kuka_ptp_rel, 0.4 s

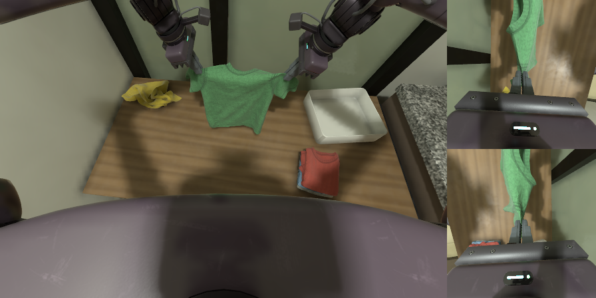R joints 103 54 -94 101 -73 9 54, 548 -193 335, 24 27 -93, 97 -11 21, 3. L joints 109 33 -105 89 -64 18 53, 578 78 333, 16 -32 -93, -97 10 -21, 3. Torso joints 812. Base. Head 0 64. Camera 119 0 721, 43 0 -90, 0 -100 0

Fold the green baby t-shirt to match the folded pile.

R: PTP_REL {A1 4.64, A2 1.42, A3 -1.86, A4 1.96, A5 -0.45, A6 1.04, A7 4.02}
R: GRIP(0.3)
L: PTP_REL {A1 1.83, A2 -3.06, A3 -0.02, A4 -5.28, A5 -0.92, A6 4.24, A7 -4.99}
L: GRIP(0.0)
